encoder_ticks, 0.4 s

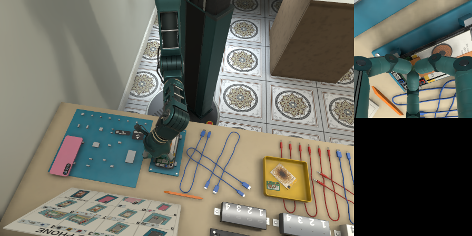R joints -52 23 86 -37 -93 -116, 407 313 40, 0 0 -100, -95 32 0, 7, tips 0 -12 136, 10 6 137, -10 6 137. Torso joints 650. Base. Camera 546 582 860, -31 -37 -88, -75 67 -1
1455,2311,3021,1624,992,726,7,0,-12,136,10,6,137,-10,6,137,650,0,0,2048

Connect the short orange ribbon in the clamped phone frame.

1455,2305,3001,1624,1013,742,0,0,-8,135,6,3,134,-5,3,134,650,0,0,2048
